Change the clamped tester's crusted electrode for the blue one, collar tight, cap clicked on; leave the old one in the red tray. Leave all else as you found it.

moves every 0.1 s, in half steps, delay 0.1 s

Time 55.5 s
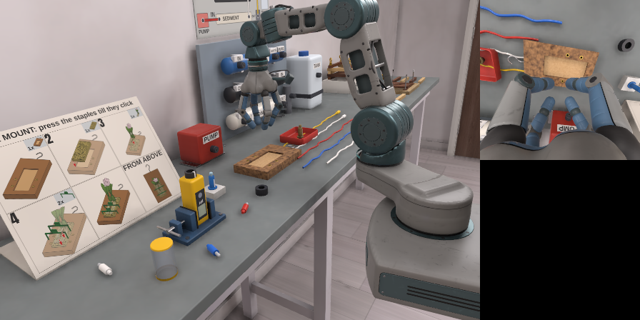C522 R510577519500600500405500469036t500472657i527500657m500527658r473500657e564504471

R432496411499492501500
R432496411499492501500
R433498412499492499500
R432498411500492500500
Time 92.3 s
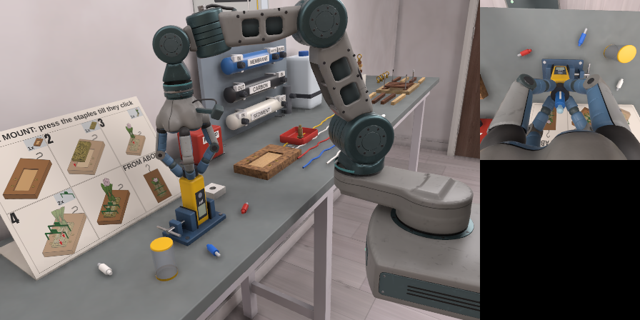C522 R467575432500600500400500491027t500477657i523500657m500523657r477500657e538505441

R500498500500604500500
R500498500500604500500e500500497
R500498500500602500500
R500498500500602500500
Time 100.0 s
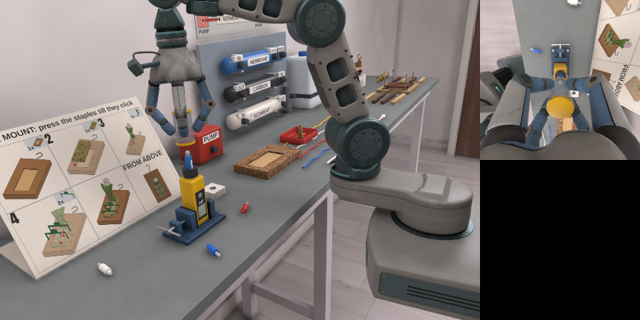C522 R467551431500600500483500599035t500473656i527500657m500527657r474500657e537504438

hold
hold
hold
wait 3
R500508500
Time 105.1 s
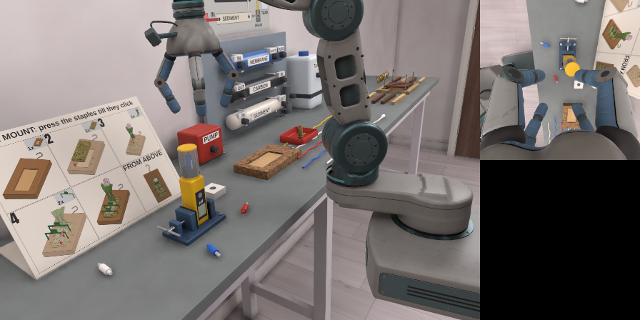C522 R477539430500600500483500599079t500451658i549500658m500549657r451500657e544501433

hold
hold
hold
hold
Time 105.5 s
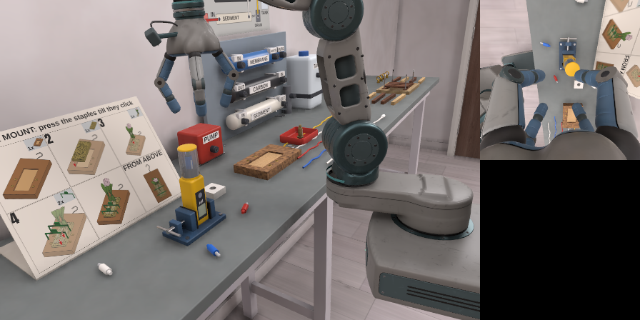C522 R477539430500600500483500599079t500451658i549500658m500549657r451500657e544501433

done
